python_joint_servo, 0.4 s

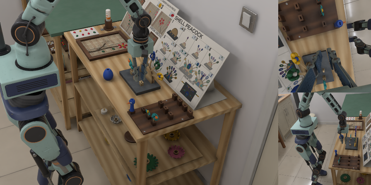R joints 28 32 14 116 -14 33 -95, 448 -119 129, 1 0 -100, -100 0 -1, 20. Torso joints 430. Base. Camera -171 -1305 1066, 37 70 -61, 89 -45 2
arm.servo_j([0.490, 0.563, 0.249, 2.027, -0.237, 0.573, -1.651])
arm.gripper.move(0.020)
torso.move(0.430)
base.move(0.000, 0.000, 0.000)

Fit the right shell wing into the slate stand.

arm.servo_j([0.717, 0.616, 0.264, 1.932, -0.231, 0.627, -1.876])
